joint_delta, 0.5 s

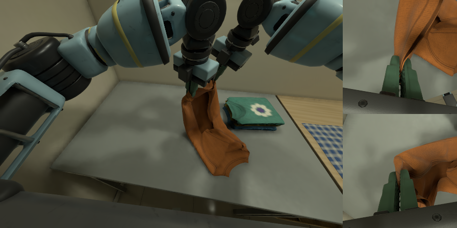R joints 130 26 -83 74 95 -88 -90, 632 -122 1014, 17 19 -97, -63 -73 -25, 4. L joints 128 7 -76 84 89 -101 36, 519 -27 1014, 13 -4 -99, -65 -76 -5, 5. Torso joints 356. Base. Head 6 49. Camera 209 7 1255, 66 7 -75, 10 -99 0

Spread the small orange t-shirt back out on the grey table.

R500586507622494494588499 L499467507508506500490495 B519482549
